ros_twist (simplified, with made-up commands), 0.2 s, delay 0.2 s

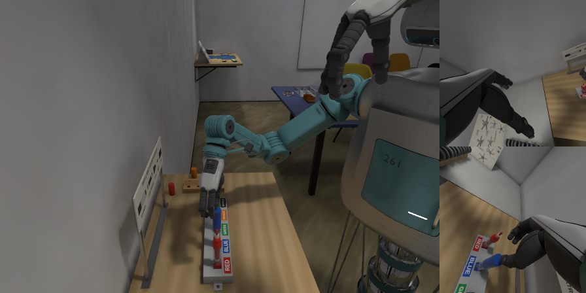R 531 -276 993, 0 0 -100, 78 62 0, 38, tips 15 21 124, 24 73 125, 7 73 125. L 472 28 1383, 0 0 -100, -100 0 0, 96, tips 15 12 123, 21 -106 124, 4 -106 125. Base. Camera 834 252 1465, -48 -77 -43, -85 53 -1

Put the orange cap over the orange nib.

right_twist: {linear: {x: -0.064, y: -0.180, z: 0.011}, angular: {x: 0.00, y: -0.01, z: -0.33}}
right_gripper: {position: 0.038}
right_thumb: {thumb_x: 0.000, thumb_y: 0.000, thumb_z: 0.000}
right_index: {index_x: 0.000, index_y: 0.000, index_z: 0.000}
right_middle: {middle_x: 0.000, middle_y: 0.000, middle_z: 0.000}
left_twist: {linear: {x: 0.000, y: 0.000, z: 0.000}, angular: {x: 0.00, y: 0.00, z: 0.00}}
left_gripper: {position: 0.096}
left_thumb: {thumb_x: 0.000, thumb_y: 0.000, thumb_z: 0.000}
left_index: {index_x: 0.000, index_y: 0.000, index_z: 0.000}
left_middle: {middle_x: 0.000, middle_y: 0.000, middle_z: 0.000}
cmd_vel: {linear: {x: 0.000, y: 0.000}, angular: {z: 0.00}}
